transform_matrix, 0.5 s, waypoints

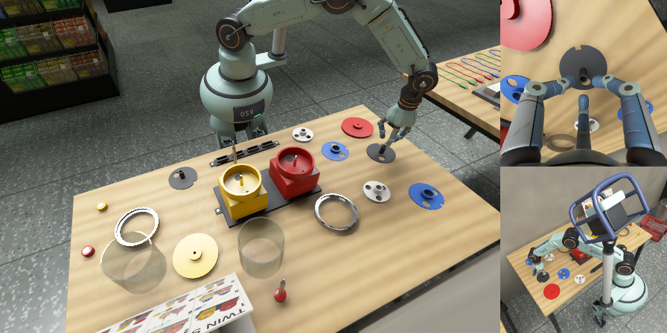R 456 404 77, 0 0 -100, 99 17 0, 31, tips 0 -23 146, 20 12 146, -20 12 147. Base. Camera 877 -322 718, -61 24 -76, 39 92 -3
matrix: -0.168 0.986 -0.002 0.456 0.986 0.168 0.001 0.404 0.001 -0.002 -1.000 0.077; gripper: 0.031; thumb: 0.000 -0.023 0.146; index: 0.020 0.012 0.146; middle: -0.020 0.012 0.147
base: 0.000 0.000 0.000

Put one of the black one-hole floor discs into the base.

matrix: -0.165 0.986 -0.002 0.456 0.986 0.165 0.002 0.402 0.002 -0.002 -1.000 0.036; middle: -0.020 0.012 0.146
